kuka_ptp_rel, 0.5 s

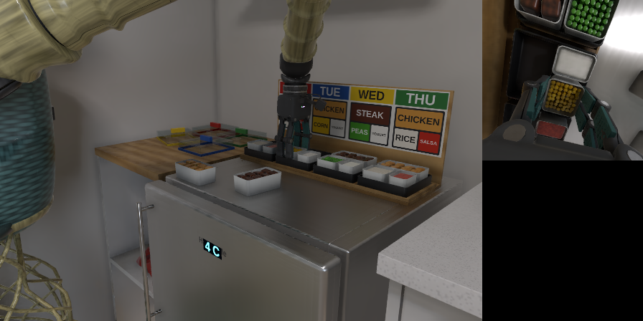R joints 119 32 47 100 -68 -62 -46, 764 -148 54, 0 0 -100, -99 -16 0, 56. Torso joints 606. Base. Camera 76 -925 315, 53 80 -27, 83 -56 -1

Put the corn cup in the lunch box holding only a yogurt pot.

PTP_REL {A1 -0.11, A2 -0.09, A3 -0.16, A4 -0.02, A5 0.01, A6 0.15, A7 -0.05}
GRIP(96.1)
